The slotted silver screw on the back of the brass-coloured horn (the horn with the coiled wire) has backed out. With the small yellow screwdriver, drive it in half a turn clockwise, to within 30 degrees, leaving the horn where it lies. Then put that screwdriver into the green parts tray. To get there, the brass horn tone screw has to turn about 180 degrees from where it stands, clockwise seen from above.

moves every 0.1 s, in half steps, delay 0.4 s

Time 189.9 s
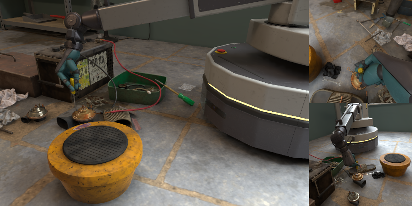C527 R428589461550578462414549487000t516549620i527559622m505538616r492529564l483531556e451533487

hold
R499500498502502499500
hold
hold
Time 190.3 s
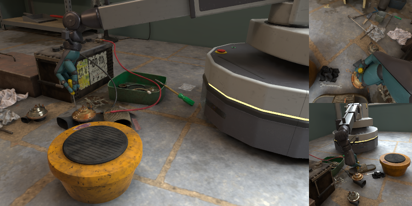C527 R428589459548579462415553502000t516549620i527559622m505538616r492529564l483531556e452531481

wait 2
R501502502
hold
R501504502
hold
R500502500
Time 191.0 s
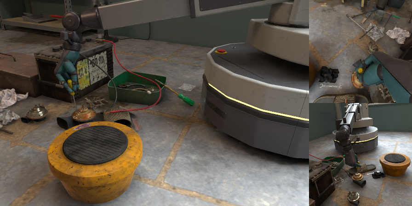C527 R428589459548579462416553505000t516549620i527559622m505538616r492529564l483531556e452531479

R500502500
R500504500
hold
R500502500
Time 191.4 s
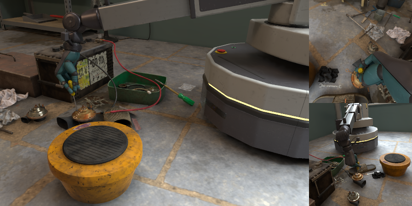C527 R428590459548579462416553505000t516549620i527559622m505538616r492529564l483531556e453531480

R500504500
hold
R500500500t501526484i492475490
hold
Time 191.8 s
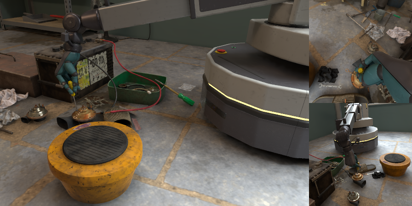C527 R428590459548579462416553505000t516548620i527559622m505538616r492529564l483531556e453532480

hold
Ri492474489
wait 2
R501500502496496500500t500523486i493476491
R502502508489488501500
R505502513486482503500
R504502516484478504500m501513508
R503502514483480502500
R501504515483480502500
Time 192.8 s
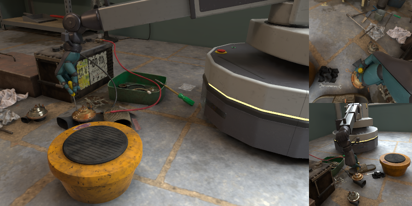C527 R428590459548579462415553503000t516549620i526560622m505538616r492529564l483531556e452532480

R502506512487484500500
R499506507
hold
hold
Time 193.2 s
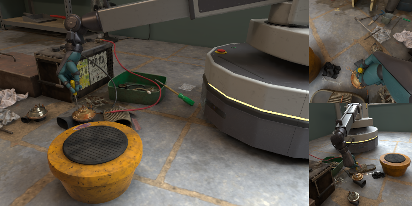C527 R429591462552576460415551485000t515548620i524560622m505537616r492529564l483531556e451535488

Ri495476491
Rt501526483i495475490
Rt502529481i494473489
R501498497t501528482
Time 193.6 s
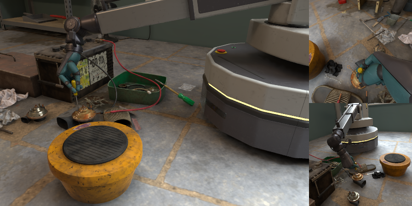C527 R429591464555573460416550476000t515548621i524560622m505536616r492529564l483531556e449537492

R500490496503502501500t502530479i492473488m501512506
R499484494504506500500t501529481i493474489m501513507
R497486490507508501500t500523486i494477491
R497492486511510499500
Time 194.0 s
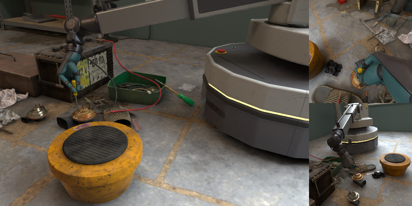C527 R429591464555573460417550476000t516548620i526559622m505537617r492529564l483531556e449537492

R494498480512512498500
R493500479512510501500
R494502480512510501500
R495502487511508499500
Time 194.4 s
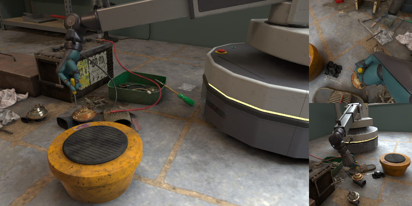C527 R429589462553575461415550482000t516548620i525560622m505537617r492529564l483531556e450534489

R496504488506506499500
R498502492504504500500
hold
hold
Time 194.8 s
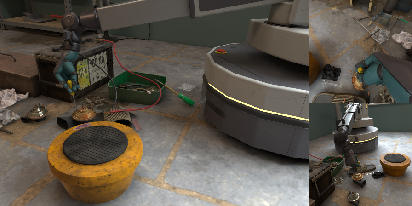C527 R427589458551578463415552492000t516548620i524561623m505537617r492529564l483531556e451532482

hold
R501500502
R502502504
hold
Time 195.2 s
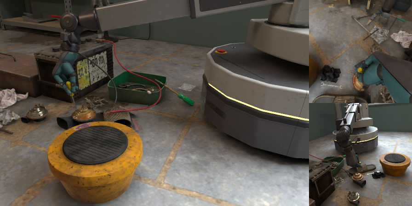C527 R427590457550579464415552497000t516548620i524561623m505537617r492529564l483531556e451532479

R501502502
R501502502
R501504502
R500500500
Rt499524485m502514507
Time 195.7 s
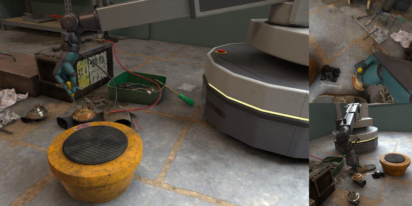C527 R427590457550579464415552497000t516548620i524561623m505537617r492529564l483531556e451532479

hold
hold
hold
hold
hold
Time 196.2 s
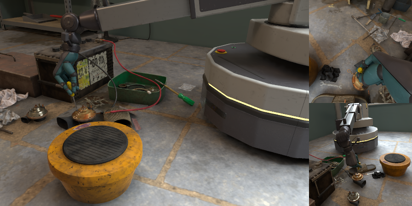C527 R427590457550579464415552497000t516548620i524561623m505537617r492529564l483531556e451532479

R500498500t499522486i495476491
hold
R502498499
Rt499521487i490478491m501511506
R501500497
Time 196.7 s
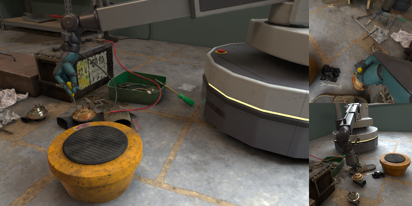C527 R427590457550579464415552497000t515549620i524561623m505537616r492529564l483531556e451532479

Ri489479492m501509505
Rt500519489
Rm501511506
Rt500519489i490479492m501510506
